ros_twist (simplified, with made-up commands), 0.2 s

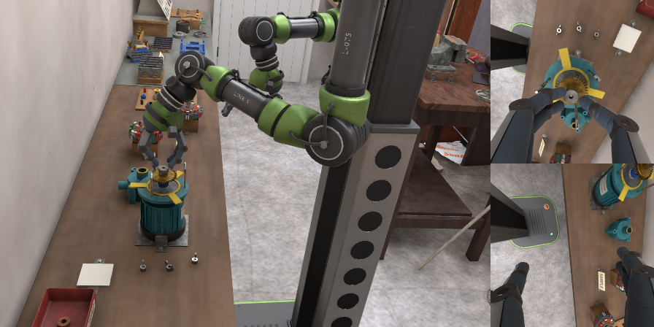R 152 -162 1040, 28 11 -95, 96 -4 28, 126, tips 0 -75 146, 12 74 147, -12 74 147. L 389 21 1011, 0 0 -100, 99 17 0, 20, tips 0 19 145, 12 -17 146, -12 -19 147. Base. Camera 388 1026 1607, -17 -85 -51, -99 14 9

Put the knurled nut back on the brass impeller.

right_twist: {linear: {x: 0.000, y: 0.000, z: 0.000}, angular: {x: 0.00, y: 0.00, z: 0.00}}
right_gripper: {position: 0.126}
right_thumb: {thumb_x: 0.000, thumb_y: 0.000, thumb_z: 0.000}
right_index: {index_x: 0.000, index_y: 0.000, index_z: 0.000}
right_middle: {middle_x: 0.000, middle_y: 0.000, middle_z: 0.000}
left_twist: {linear: {x: -0.009, y: -0.002, z: 0.068}, angular: {x: 0.01, y: -0.02, z: 0.00}}
left_gripper: {position: 0.040}
left_thumb: {thumb_x: 0.000, thumb_y: 0.055, thumb_z: 0.002}
left_index: {index_x: 0.000, index_y: -0.059, index_z: 0.001}
left_middle: {middle_x: 0.000, middle_y: -0.052, middle_z: 0.001}
cmd_vel: {linear: {x: 0.000, y: 0.000}, angular: {z: 0.00}}
